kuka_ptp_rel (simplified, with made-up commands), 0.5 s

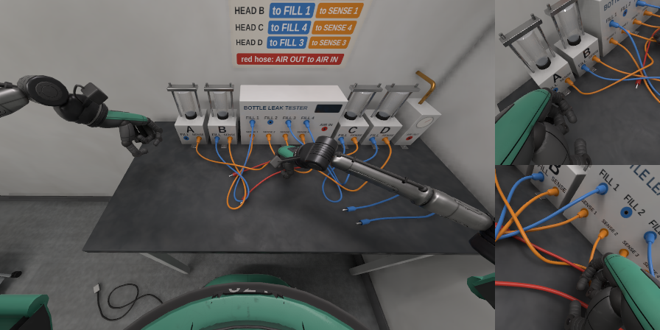R joints 45 51 -62 116 33 -62 49, 470 -118 872, -1 5 -100, 97 25 1, 7, tips 18 31 107, 18 63 108, 7 44 74, -10 40 66, -21 39 59. L joints 99 81 -99 111 101 -56 14, 443 270 1003, -27 -24 -93, -92 34 18, 14, tips 17 -27 106, 17 -67 107, 7 -44 74, -10 -40 66, -21 -39 60. Torso joints 302. Base. Head 0 47. Camera 109 0 1352, 63 0 -78, 0 -100 0

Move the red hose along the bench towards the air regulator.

R: PTP_REL {A1 -0.80, A2 0.52, A3 -0.13, A4 0.60, A5 -0.75, A6 0.39, A7 0.50}
R: GRIP(7.4)
L: GRIP(14.0)
